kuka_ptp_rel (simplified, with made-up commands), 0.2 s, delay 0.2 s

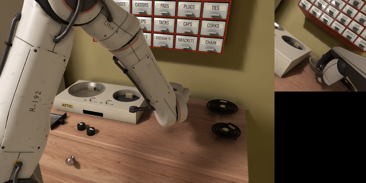R joints 6 21 124 112 51 -162, 690 107 31, 45 28 -85, 73 44 53, 19, tips 21 47 177, 33 87 178, 9 87 177, -14 57 94, -30 56 84. Torso joints 537. Base. Camera 7 -363 505, 66 61 -43, 68 -74 0

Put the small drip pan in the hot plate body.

PTP_REL {A1 -0.14, A2 0.47, A3 -0.30, A4 0.30, A5 0.04, A6 -0.28}
GRIP(7.8)
SET_thumb({thumb_x 0.0, thumb_y 1.3, thumb_z 0.0})
SET_middle({middle_x 0.0, middle_y -1.9, middle_z 0.1})
